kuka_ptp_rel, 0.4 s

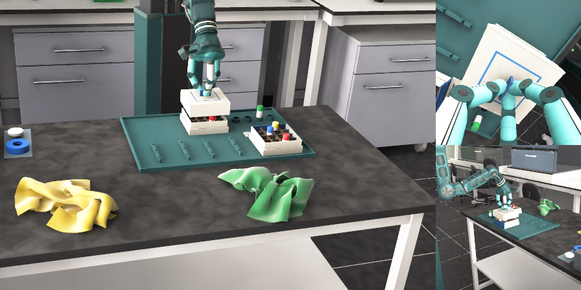R joints 29 -4 117 11 -73 165, 393 -149 962, 5 -1 -100, -97 24 -5, 1, tips 0 -11 152, 7 4 150, -6 4 152. Torso joints 824. Base. Camera 1728 -956 1584, -75 48 -45, 51 86 7

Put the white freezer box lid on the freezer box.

PTP_REL {A1 -0.03, A2 -0.51, A3 -3.84, A4 0.31, A5 4.26, A6 -0.91}
GRIP(1.3)
SET_index({index_x 1.0, index_y 0.0, index_z 0.1})
SET_middle({middle_x 0.0, middle_y -1.0, middle_z 0.0})
